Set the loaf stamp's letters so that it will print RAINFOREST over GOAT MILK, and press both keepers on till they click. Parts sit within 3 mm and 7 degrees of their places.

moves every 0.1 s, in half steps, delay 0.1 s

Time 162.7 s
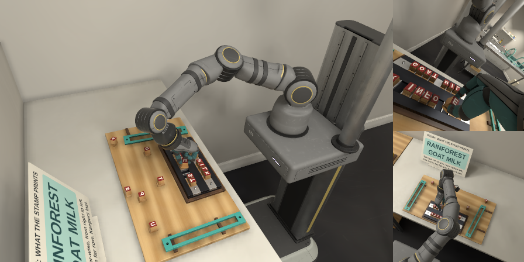C539 R501658414490599511596507527006t513526604i513551605m506538553e527597460

hold
R504502498
hold
hold
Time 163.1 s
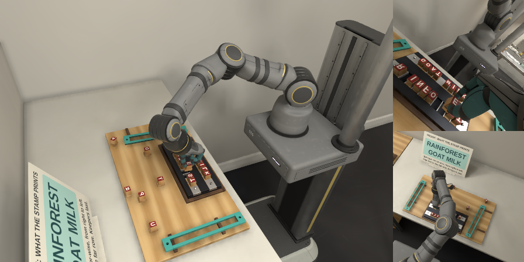C539 R503659413486599509591510540006t513526604i513551605m506538553e528596460

hold
R499512502498498499500
R499526502496496499500
R499534502
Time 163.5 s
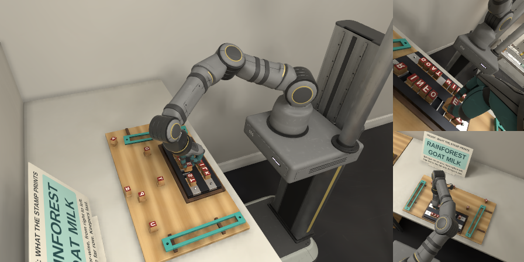C539 R502661413486599509591509541006t513526604i513551605m506538553e528596460

R500532500
R500524500500498500500
R500518500
R503510500
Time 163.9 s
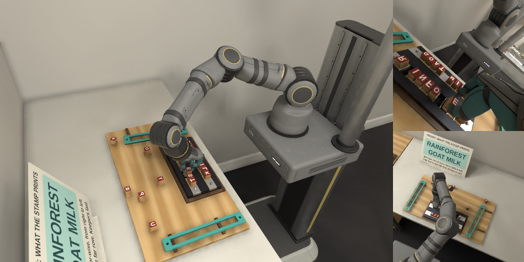C539 R502665413486599508590510542006t513526604i513551605m506538553e527598460

R506506500498500499500
R504506501495500493500
R499508504491500486500
R492510506486500480500
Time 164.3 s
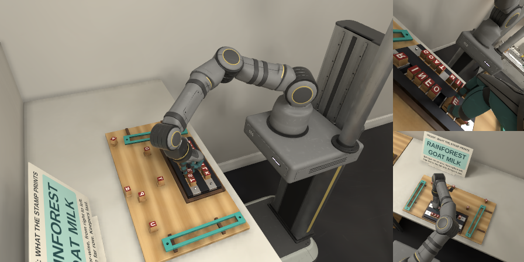C539 R503666413489599506591508542006t513526604i513551605m506538553e527599460

R489512506484500476500t500510497i502491497
R492508506489500479500t500503499i501497499
Rt500499500i500501500
Rt500499500i499501500
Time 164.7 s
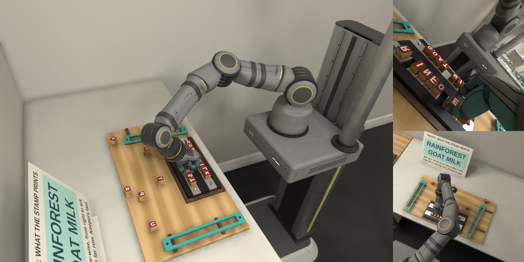C539 R502668413499600499591501541007t513525604i514552605m506538553e526603461

R500500500498500499500t500498500i499502500
Rt500498500i499502500
Rt500495500i500506500m500500501
Rt500496500m500500502
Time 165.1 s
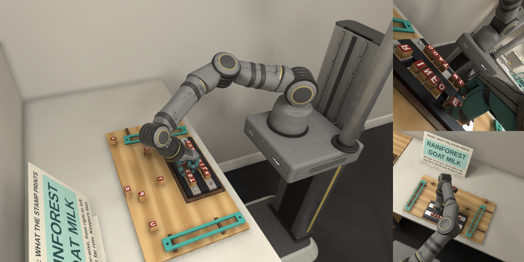C539 R502668413501600499591500541012t513522604i513555605m506538553e526604460

Rt500498500m500499506
Rm500500505
Rm500500505
R499498502m500500505
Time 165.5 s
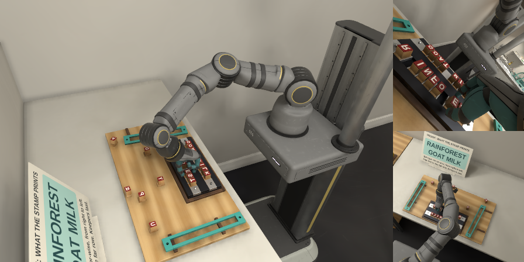C539 R502668413501600499591500541016t513520604i513559605m506537558e526604461

R499494502m500499503
R499480502m499499503
R500464500
R500452500e503486505
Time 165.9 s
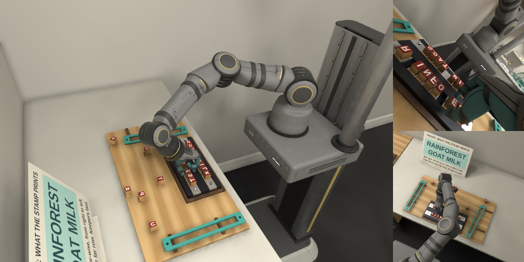C539 R502666413501600498591500541015t513520604i513559605m505536562e526602461

R502448501
R500462503
hold
hold
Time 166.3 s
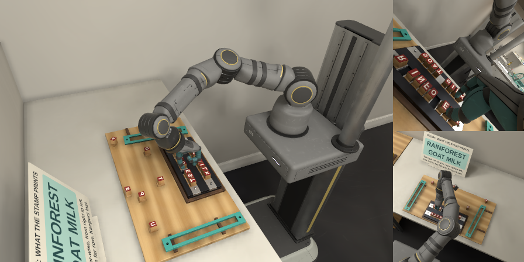C539 R502659413500600498591500541015t513520604i513559605m505536563e526600462

hold
R500498500
hold
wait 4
R498498499 B502497500
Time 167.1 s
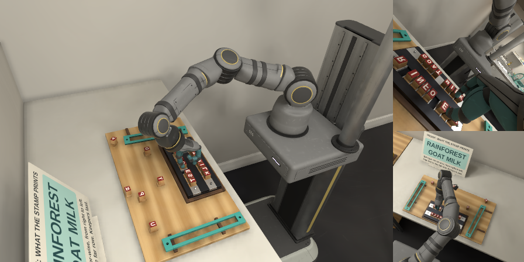C539 R502659413501600499591500541015t513520604i513559605m505536563e526600461

B507487500
R497500500 B513474500
B519462500
B524453500
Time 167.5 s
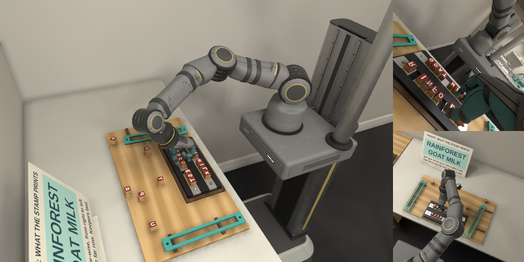C539 R494659420500600499591500541015t513520604i513559605m505536563e518600468

R499500502 B527448501
B527448501
B524452500
B520461500
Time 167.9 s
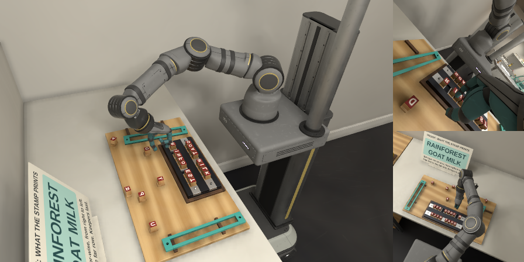C539 R475659435501600498591500541015t513520604i513559605m505536563e499600483

B514473500
B507487500
hold
hold
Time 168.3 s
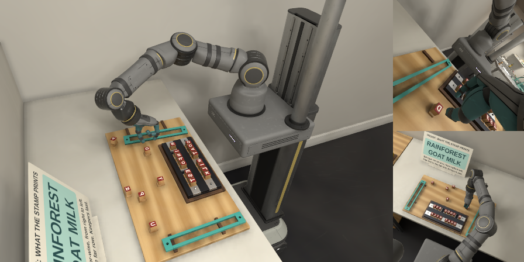C539 R469659440501600498591500541015t513520604i513559605m505536563e493600488

hold
hold
R495500485500516500500
R489502464500536500500
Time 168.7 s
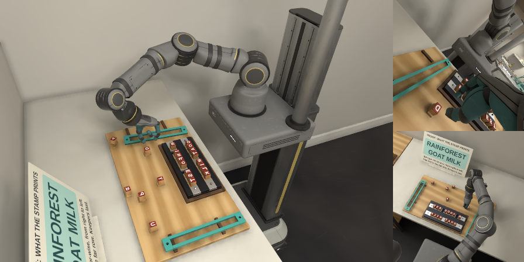C539 R469659440501600499592500540015t513520604i513559605m505536563e493600488

R482504433500566500500
R474506411500588500500
R471506397500602500500
R469506390500608500500
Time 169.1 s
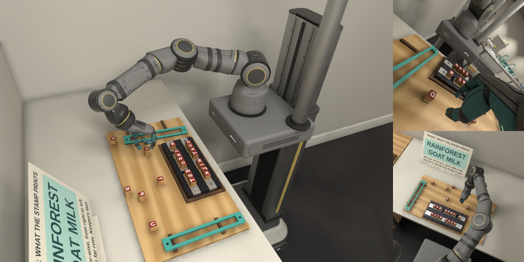C539 R465660427500600499600500500015t513520604i513559605m505536563e493605481

R467502389501612498500
R466500387500612500500
R464498386500612500500
R466500390498610499500e503500497
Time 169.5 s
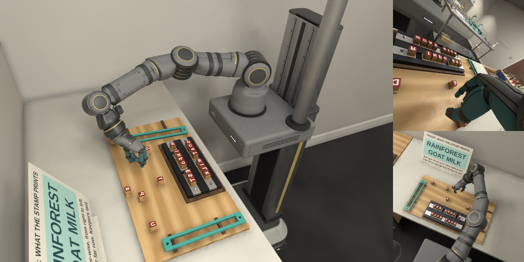C539 R460660410500600501582501443015t513520604i513559605m505536563e494607475

R471506405498594499500
R478512428497572500500
R486512456497546500500
hold
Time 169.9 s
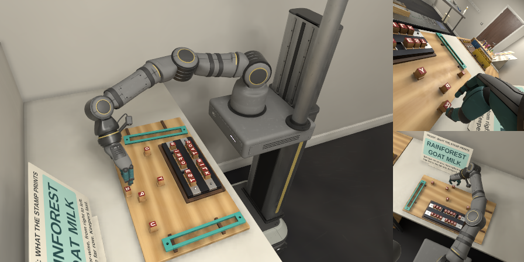C539 R457662397501600501553500415015t513520604i513559605m505536563e494607474

hold
hold
hold
hold
hold
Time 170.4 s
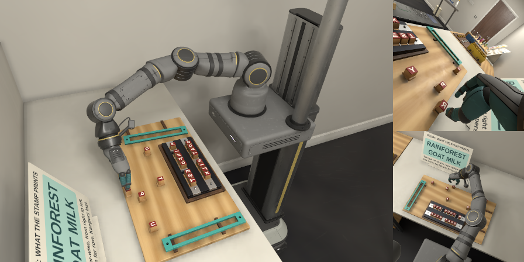C539 R456662396500600500546500411015t513520604i513559605m505536563e494607475

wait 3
R503516505502498501500
R506534508
R506546508
R503544505
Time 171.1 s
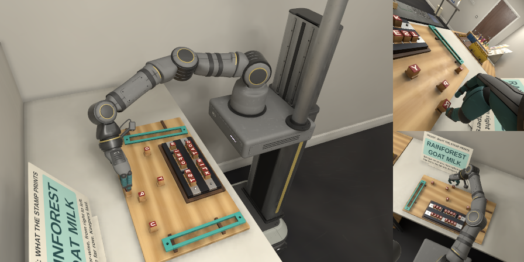C539 R457666396500600500547500412015t513520604i513559605m505536563e494608476

R503532503
R502518501t500502500i500497500
R502508501t500505500i500495500
R499504502i500495500
